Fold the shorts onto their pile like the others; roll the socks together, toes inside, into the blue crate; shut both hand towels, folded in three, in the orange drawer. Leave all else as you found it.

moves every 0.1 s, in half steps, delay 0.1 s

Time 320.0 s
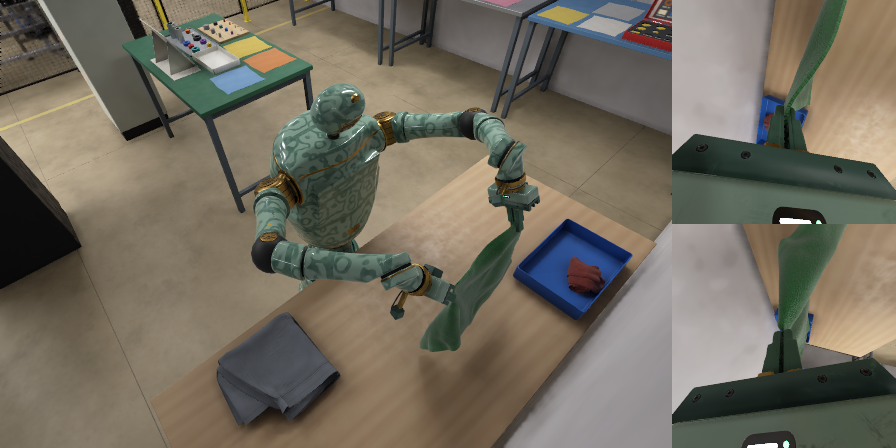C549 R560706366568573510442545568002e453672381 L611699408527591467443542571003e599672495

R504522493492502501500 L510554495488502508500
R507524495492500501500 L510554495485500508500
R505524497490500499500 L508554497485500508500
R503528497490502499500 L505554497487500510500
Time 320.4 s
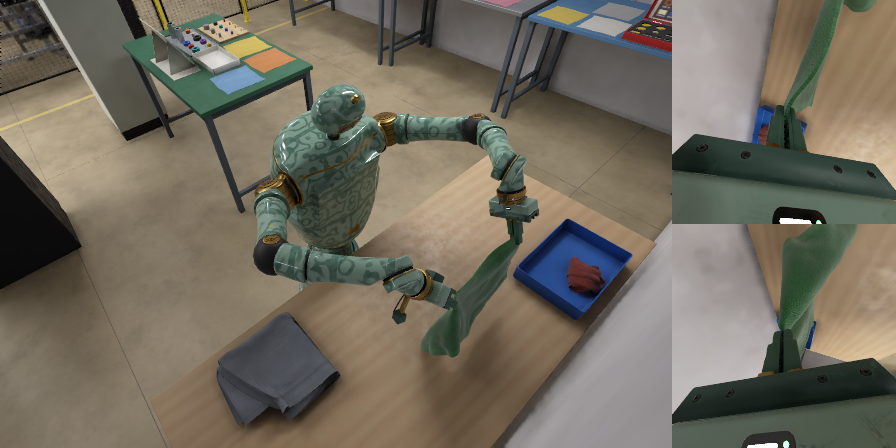C549 R561712364568573505442549566002e454674381 L613711407521589458441545567003e605680499

R500528497493502499500 L503552497487500510500
R500532497493500499500 L501554498488500508500
R498536499493500499500 L500558500490500505500
R499540502 L497556500493500505500
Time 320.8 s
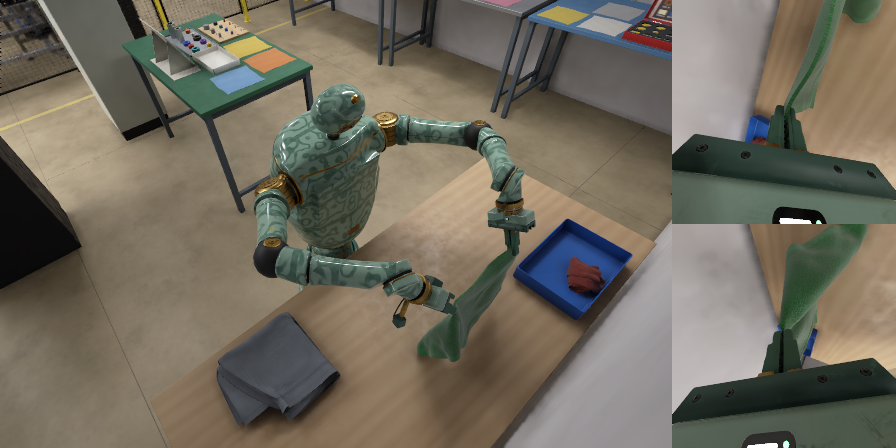C549 R561719363568573500443553563002e454675380 L614723406515586451438547563003e609690504

R496550502 L496556502
R495558503 L493556505
R489554509500500500500 L490552512
R484548518500500503500 L486546520502500501500
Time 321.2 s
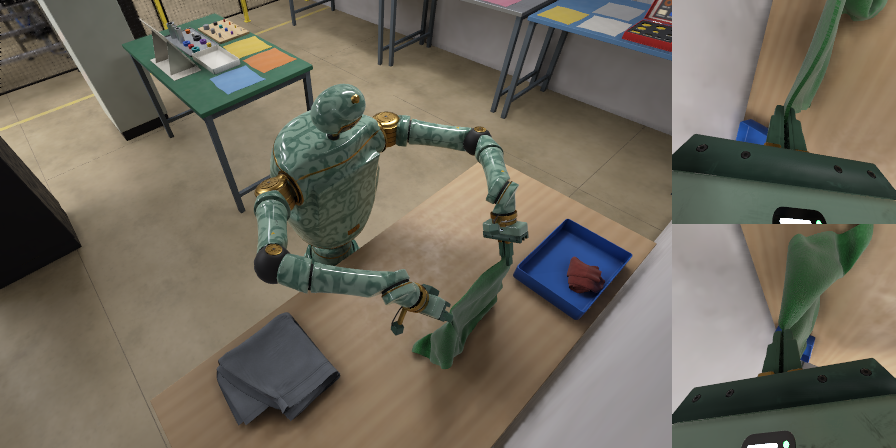C549 R561730364568573500443553562002e453680379 L613735407514585449437547562003e610697506

R477542527502500504500 L478542526
R470540532503498503500 L470540532503500503500
R467540535503498503500 L466540537505500504500
R465538538503498503500 L465538538
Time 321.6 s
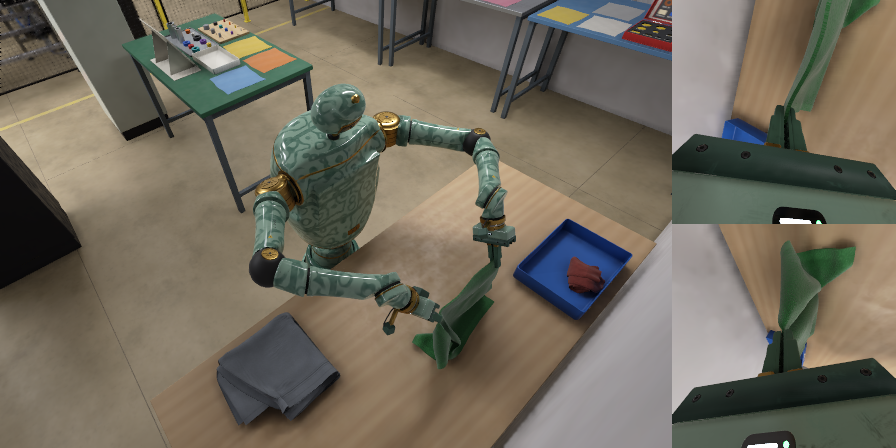C549 R555739369566575501441551563002e450682378 L608745413512586451437545563003e611702511

R466536537503498503500 L466538539503500503500
R469536536505500504500e484500500 L469538536505502504500e503508524
R470538535505500504500e489496501 L467538535503502505500
R469536534505498504500e487502500 L469536536505500504500
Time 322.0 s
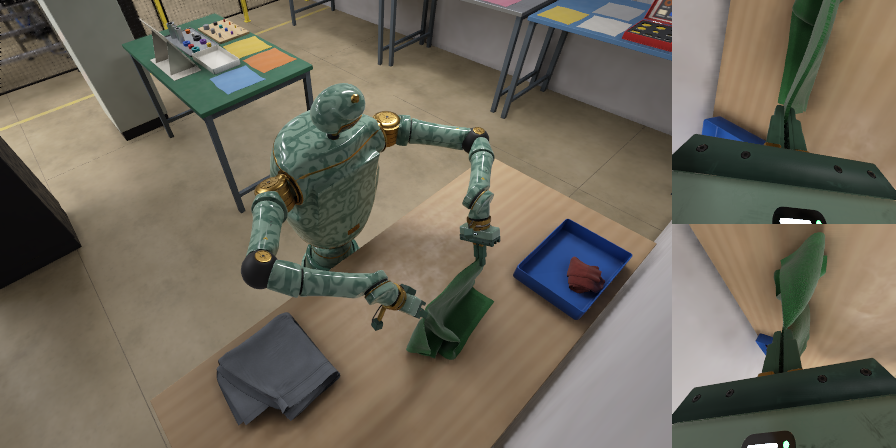C549 R549748377564576503440548564002e445683378 L601753420510588453436542565003e613705516

R467536535505498504500 L469536536505500504500
R467536535505498504500 L467536535505500504500
R467534538505498504500 L467534535505500504500
R467532538505498504500 L467534538505500504500
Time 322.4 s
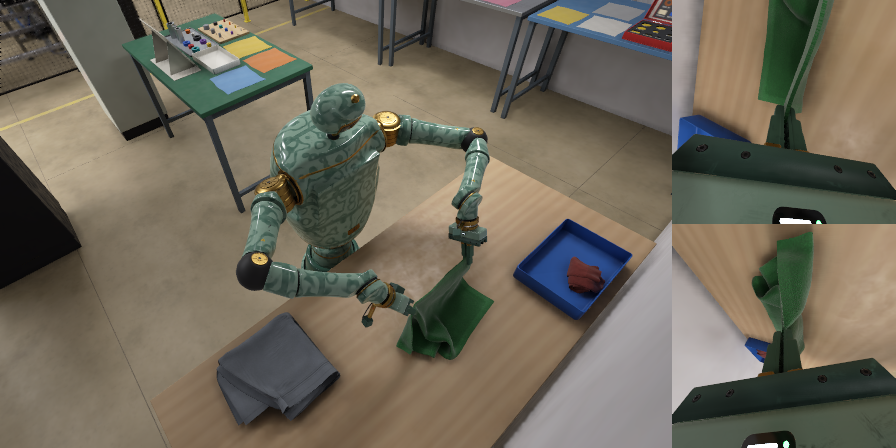C549 R542756385562578507437544564002e442684378 L594761428507589456435538566003e613708521

R466532537505498504500e479520497 L466532539505500504500
R467532538505498504500e479528497 L465530538506502505500
R465530538506498508500e483524498 L465530538508502507500
R463528540508496509500e487514500 L463528540508502509500
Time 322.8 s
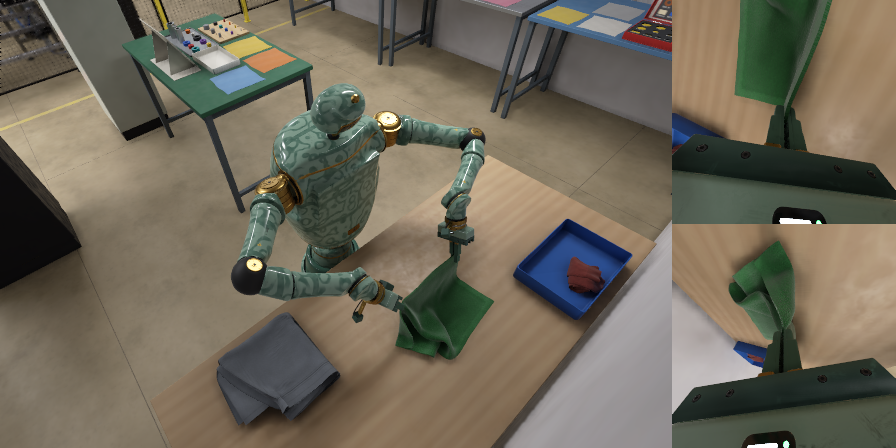C549 R535763393560580510435540565002e438688377 L587768436504591459435534568003e613711525

R464528543511496509500 L461528543509502511500
R465526541511496509500 L462526544512502510500
R462526541511496509500e486520501 L462526544512502510500
R462524541511496509500e483526501 L461526543511502509500
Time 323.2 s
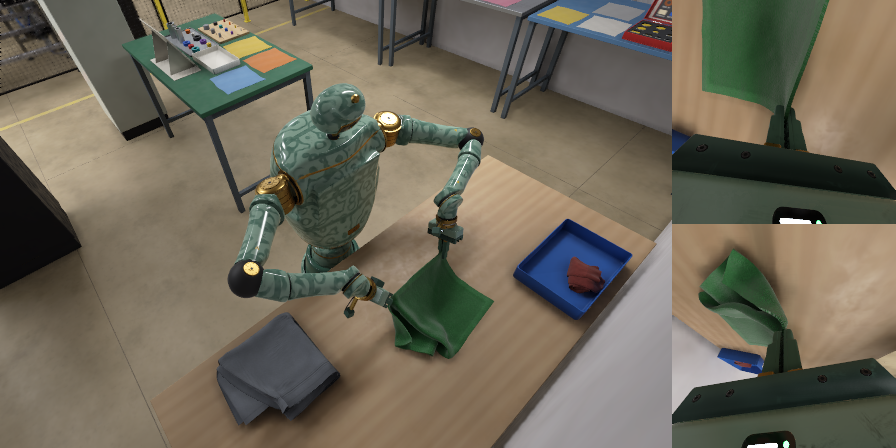C549 R527769401554582517431531565002e435691377 L579775445497594466434524571003e613713528

R464520543511496512500e484520500 L461522543512502510500
R465518541511496512500e494510500 L462518544514502512500
R469514536515494513500 L465514541515502513500
R471510533517494514500 L469510534517502514500
